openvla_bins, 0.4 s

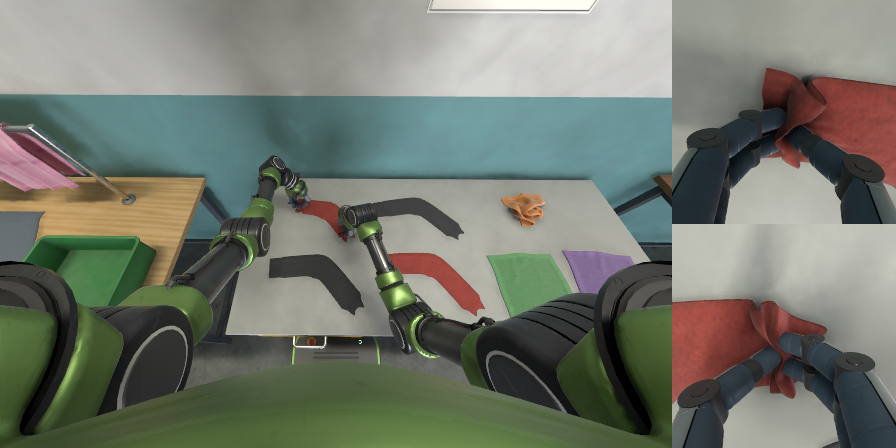R 47 32 943, 0 49 87, 55 73 -41, 0, tips 0 -12 146, 12 5 147, -12 5 147. L -161 -85 1010, 0 49 87, 100 7 -5, 0, tips 0 8 146, 12 -7 147, -12 -8 147. Base. Head 0 60. Camera 1651, 0 -50 -87

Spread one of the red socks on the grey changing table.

128 128 128 128 128 128 0 128 153 112 128 106 115 128 110 116 128 128 128 128 128 128 0 128 118 118 128 137 122 128 137 122 128 128 128 128 128
